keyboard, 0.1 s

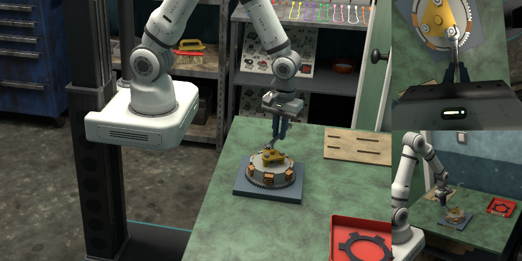R 253 783 1377, -1 100 1, -84 -1 54, 13. Base. Camera 890, 0 49 87, 100 -1 0

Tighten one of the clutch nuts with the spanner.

> d5 s6 e6 x13
